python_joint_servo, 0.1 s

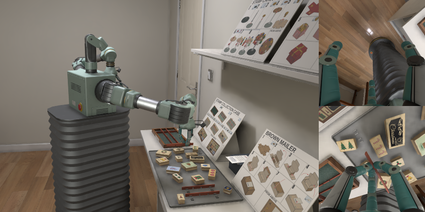R joints 72 66 -78 113 -133 107 5, 423 -358 902, 0 0 -100, -99 -13 0, 1, tips 0 -6 147, 10 7 147, -7 4 146. L joints 110 73 -78 133 -115 137 -27, 304 330 1114, 0 0 -100, 76 -65 0, 142, tips 0 82 147, 71 -41 147, -71 -41 147. Torso joints 377. Base. Camera -599 -1502 1507, 57 78 -25, 81 -58 2
right.servo_j([1.249, 1.155, -1.360, 1.977, -2.317, 1.871, 0.084])
right.gripper.move(0.001)
right.move_thumb(0.000, -0.006, 0.147)
right.move_index(0.010, 0.007, 0.147)
right.move_middle(-0.007, 0.004, 0.146)
left.servo_j([1.921, 1.270, -1.362, 2.325, -2.015, 2.396, -0.471])
left.gripper.move(0.142)
left.move_thumb(0.000, 0.082, 0.147)
left.move_index(0.071, -0.041, 0.147)
left.move_middle(-0.071, -0.041, 0.147)
torso.move(0.377)
base.move(0.000, 0.000, 0.000)

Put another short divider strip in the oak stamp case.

right.servo_j([1.279, 0.939, -1.369, 1.920, -2.372, 1.932, 0.191])
right.gripper.move(0.000)
right.move_thumb(0.000, 0.001, 0.144)
right.move_index(0.000, 0.000, 0.142)
right.move_middle(0.000, 0.000, 0.142)
left.servo_j([1.919, 1.271, -1.361, 2.327, -2.014, 2.394, -0.469])
